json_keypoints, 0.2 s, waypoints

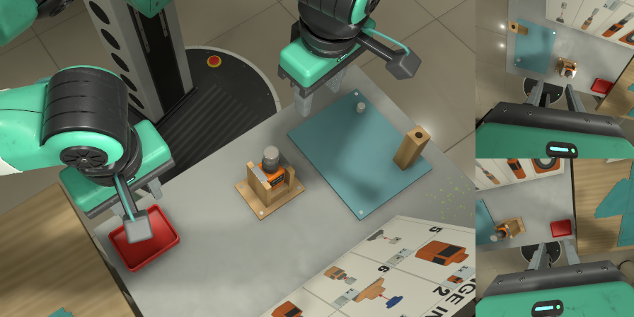R 415 -398 256, 0 0 -100, -24 -97 0, 36. L 501 -139 272, 0 0 -100, -15 -99 0, 46. Camera 681 -474 856, -31 30 -90, 76 65 -4
{"right": {"points": [415.3, -398.0, 376.1, 422.1, -370.2, 256.2, 408.5, -425.0, 256.0]}, "left": {"points": [501.4, -138.9, 392.3, 496.2, -171.4, 272.3, 506.0, -106.2, 272.3]}}

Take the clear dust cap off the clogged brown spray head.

{"right": {"points": [416.1, -396.9, 368.8, 423.4, -369.3, 248.9, 409.5, -424.0, 248.7]}, "left": {"points": [470.3, -197.9, 308.0, 461.6, -229.9, 188.1, 478.4, -166.1, 188.0]}}
